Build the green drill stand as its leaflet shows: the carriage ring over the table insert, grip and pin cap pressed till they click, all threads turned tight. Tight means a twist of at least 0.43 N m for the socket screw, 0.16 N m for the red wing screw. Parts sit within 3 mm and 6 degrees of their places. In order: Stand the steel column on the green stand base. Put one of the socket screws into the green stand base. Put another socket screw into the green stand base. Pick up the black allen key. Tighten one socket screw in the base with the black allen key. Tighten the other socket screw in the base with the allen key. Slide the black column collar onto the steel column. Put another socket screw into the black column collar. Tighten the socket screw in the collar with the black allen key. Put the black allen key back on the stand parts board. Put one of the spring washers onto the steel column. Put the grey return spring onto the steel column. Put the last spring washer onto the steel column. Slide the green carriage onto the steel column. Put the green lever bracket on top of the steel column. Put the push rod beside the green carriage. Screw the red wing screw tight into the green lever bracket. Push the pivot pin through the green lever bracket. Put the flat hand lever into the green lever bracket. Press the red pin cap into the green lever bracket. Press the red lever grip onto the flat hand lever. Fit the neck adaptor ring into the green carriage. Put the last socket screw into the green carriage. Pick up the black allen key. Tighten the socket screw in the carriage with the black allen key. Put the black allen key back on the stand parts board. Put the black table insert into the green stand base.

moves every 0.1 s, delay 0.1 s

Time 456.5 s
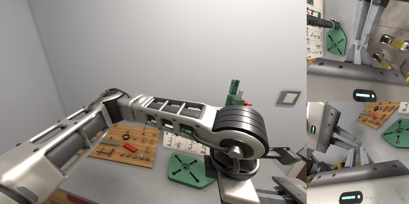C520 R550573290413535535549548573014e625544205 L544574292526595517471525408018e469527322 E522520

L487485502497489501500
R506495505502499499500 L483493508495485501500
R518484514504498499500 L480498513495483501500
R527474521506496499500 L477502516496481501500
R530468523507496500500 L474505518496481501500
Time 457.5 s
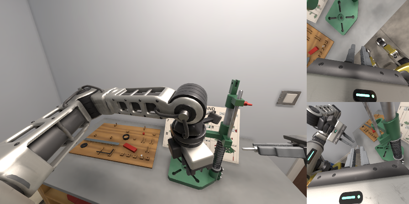C520 R569551305409526532540540582014e625542216 L522571305515598516525512404018e449528325 E522520

R522457523500500514500 L471508522498482501500
R520457524499500513500 L470508522498481502500
R519457525499500511500 L470508522498481502500
R515459528499500508500 L470508522498481501500
R509464533 L470509523499481501500
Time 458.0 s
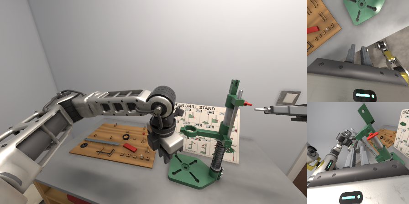C520 R581528318405505530529548583014e622539231 L507575317507599515556509418018e433532324 E522520

R502472535 L470509523499481502500e475501492
R496484534 L470509523499481502500
R495493526 L471508523500481501500
R496497515 L470509523500481501500
R499499506 L470509523500481502500
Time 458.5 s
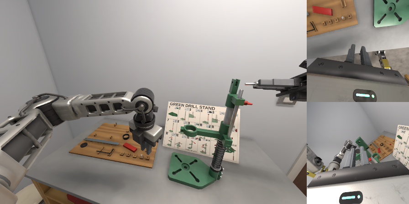C520 R582515334405502530527550582014e611531252 L491579330500599514581508443018e419533320 E522520

R500500502 L470510523500481502500
L470510523501481502500
L470510522501481502500
L476507517501486501500
L488504509
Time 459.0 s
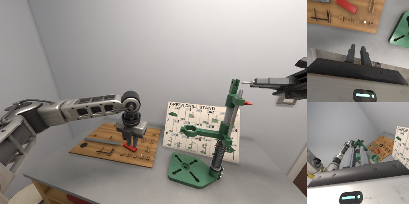C520 R581514336405502530527550582014e610531254 L473585343491599513597511478018e408537314 E522520

L498501502501498500500
hold
hold
hold
L487504510500493501517
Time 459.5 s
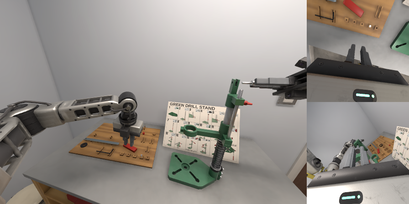C520 R581514336405502530527550582014e610531254 L471586344491599513598512481018e408537314 E522520

L475508520501485502500
L469511523502481502500
L469511523502481501500
R500500500 L470510523502481501500e492500494
L470510523503481502500
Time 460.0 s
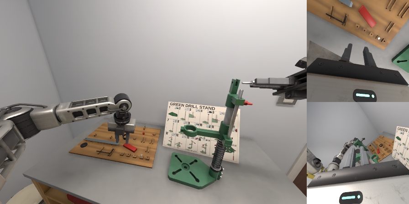C520 R581514336405502530527550582014e610531254 L460590353486598512599514506035e404539312 E522520

L471510523504481502500
L471511522504481502500
L471510522504482502500
L471511522504482502500
L471511522504482502500
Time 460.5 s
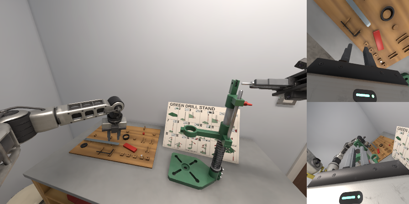C520 R581515336405502530527550582014e610531253 L444596366478597511590515541035e403541310 E522520

L471511522504482502500
L472511522505481502500
L473511521505481502500
L473511520506482503500
L473511520506483503500
